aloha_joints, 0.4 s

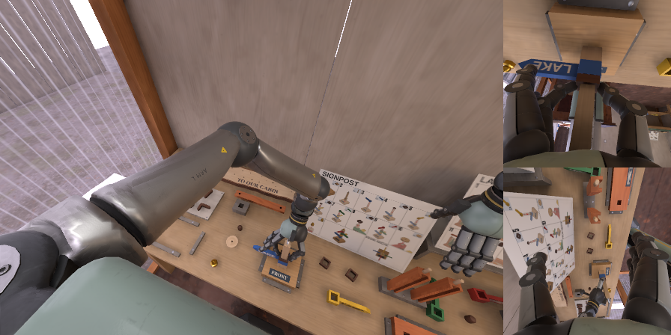R joints 127 50 -136 104 -72 21 -46, 503 -358 356, -6 0 -100, -100 -5 6, 126, tips 0 -75 145, 23 74 147, 0 74 147, -23 74 147. L joints 84 -5 -130 69 -61 36 -106, 402 9 116, -50 5 -87, -3 -100 -5, 29, tips 0 24 145, 23 -80 145, 0 -22 146, -23 -84 143. Torso joints 928. Base. Camera 130 27 835, 64 26 -73, 37 -93 0
[1.472, -0.081, -2.273, 1.208, -1.065, 0.625, -1.858, 0.23, 0.000, 0.024, 0.145, 0.023, -0.080, 0.145, 0.000, -0.022, 0.146, -0.023, -0.084, 0.143, 2.219, 0.878, -2.371, 1.812, -1.251, 0.360, -0.799, 1.00, 0.000, -0.075, 0.145, 0.023, 0.074, 0.147, 0.000, 0.074, 0.147, -0.023, 0.074, 0.147, 0.928, 0.000, 0.000, 0.000]

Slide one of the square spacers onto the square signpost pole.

[1.472, -0.079, -2.274, 1.212, -1.066, 0.621, -1.855, 0.25, 0.000, 0.025, 0.145, 0.023, -0.079, 0.145, 0.000, -0.023, 0.146, -0.023, -0.083, 0.144, 2.220, 0.878, -2.371, 1.813, -1.252, 0.360, -0.799, 1.00, 0.000, -0.075, 0.145, 0.023, 0.074, 0.147, 0.000, 0.074, 0.147, -0.023, 0.074, 0.147, 0.927, 0.000, 0.000, 0.000]
